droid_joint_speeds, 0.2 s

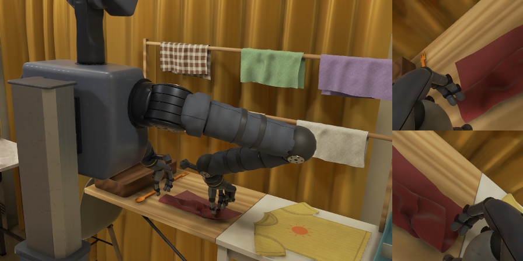R joints 63 61 -112 129 8 -69 102, 393 -230 56, 0 0 -100, 99 -12 0, 36, tips 15 22 124, 24 73 125, 7 73 125, -10 41 66, -21 39 60. L joints 53 24 -95 114 14 -84 89, 420 8 56, 0 0 -100, -99 11 0, 36, tips 15 -21 124, 24 -72 125, 7 -72 125, -10 -41 66, -22 -39 60. Torso joints 771. Base. Camera -715 -689 680, 86 43 -28, 46 -89 4

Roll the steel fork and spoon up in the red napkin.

[-0.01, -0.02, 0.00, -0.02, 0.00, 0.00, 0.00, 0.72, 0.000, 0.025, 0.000, 0.000, -0.025, 0.000, 0.000, -0.024, 0.000, 0.000, 0.000, 0.000, 0.000, 0.000, 0.000, -0.01, 0.01, 0.00, -0.01, -0.01, 0.02, 0.00, 0.73, -0.001, -0.031, 0.000, 0.000, 0.025, 0.000, 0.000, 0.025, 0.000, 0.000, 0.000, 0.000, 0.000, 0.000, 0.000, 0.000, 0.000, 0.000, 0.00]
